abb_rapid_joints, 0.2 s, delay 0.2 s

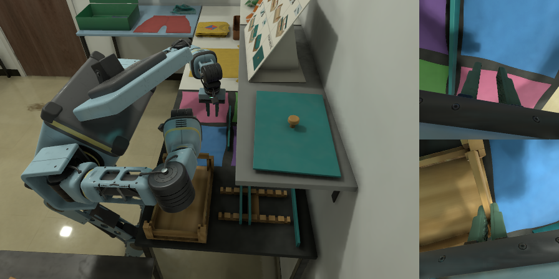R joints 139 13 -96 119 102 -72 101, 351 35 97, -4 16 -99, -5 99 16, 7. L joints 123 66 -80 127 -85 98 -26, 416 293 99, 0 1 -100, -100 -5 0, 26. Torso joints 307. Base. Camera 563 -700 910, -12 71 -70, 99 14 -3
T_ROB_R: MoveAbsJ [138.8,13.4,-96.1,118.6,102.0,-71.6,100.6], vmax, fine, tool0;
T_ROB_R: g_MoveTo 6.8;
T_ROB_L: MoveAbsJ [123.0,65.9,-80.5,126.7,-84.9,97.9,-26.0], vmax, fine, tool0;
T_ROB_L: g_MoveTo 25.8;
Set_torso [307.3];
Set_base [0.0,0.0,0.0];

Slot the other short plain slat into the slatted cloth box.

T_ROB_R: MoveAbsJ [139.1,13.4,-96.4,119.4,100.5,-71.3,101.1], vmax, fine, tool0;
T_ROB_R: g_MoveTo 0.0;
